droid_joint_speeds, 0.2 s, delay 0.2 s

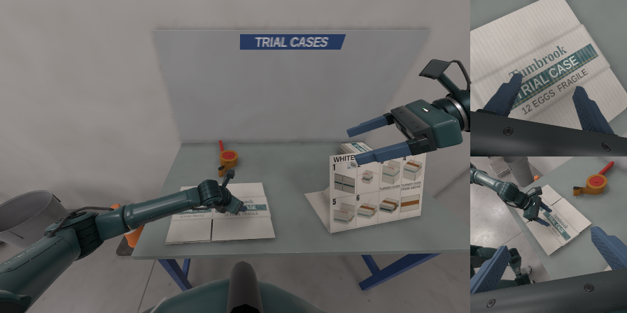R joints 47 72 -17 112 -62 81 -30, 418 -256 415, 26 73 -63, 93 -36 -2, 110. L joints 48 28 -74 100 -144 61 33, 490 14 79, 44 -35 -83, -62 -79 0, 70. Torso joints 446. Base. Camera 116 2 607, 79 3 -62, 4 -100 0

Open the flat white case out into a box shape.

[0.01, -0.01, -0.01, 0.00, -0.01, 0.00, 0.01, 0.00, 0.00, 0.00, 0.00, 0.00, 0.00, 0.00, 0.00, 0.36, 0.000, -0.048, 0.168, -0.02]
